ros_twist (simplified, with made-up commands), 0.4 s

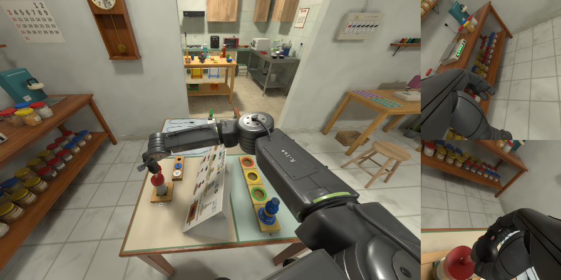R 574 68 208, 0 1 -100, 87 50 0, 32, tips 13 16 104, 21 61 105, 4 59 105, -9 36 47, -18 35 43. L 365 481 317, 0 0 -100, -91 -41 0, 56, tips 13 -5 105, 20 -73 105, 5 -74 105, -8 -34 55, -18 -33 50. Base. Camera 131 -27 687, 72 -27 -64, -35 -94 0

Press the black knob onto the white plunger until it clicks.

right_twist: {linear: {x: 0.000, y: 0.000, z: 0.000}, angular: {x: 0.00, y: 0.00, z: 0.00}}
right_gripper: {position: 0.042}
right_thumb: {thumb_x: 0.000, thumb_y: -0.019, thumb_z: -0.002}
right_index: {index_x: 0.000, index_y: 0.018, index_z: 0.000}
right_middle: {middle_x: 0.000, middle_y: 0.017, middle_z: 0.000}
right_ring: {ring_x: -0.001, ring_y: -0.002, ring_z: 0.003}
right_little: {little_x: -0.001, little_y: 0.000, little_z: 0.003}
left_twist: {linear: {x: 0.000, y: 0.000, z: 0.000}, angular: {x: 0.00, y: 0.00, z: 0.00}}
left_gripper: {position: 0.056}
left_thumb: {thumb_x: 0.000, thumb_y: 0.000, thumb_z: 0.000}
left_index: {index_x: 0.000, index_y: 0.000, index_z: 0.000}
left_middle: {middle_x: 0.000, middle_y: 0.000, middle_z: 0.000}
left_ring: {ring_x: 0.000, ring_y: 0.000, ring_z: 0.000}
left_little: {little_x: 0.000, little_y: 0.000, little_z: 0.000}
cmd_vel: {linear: {x: 0.000, y: 0.000}, angular: {z: 0.000}}
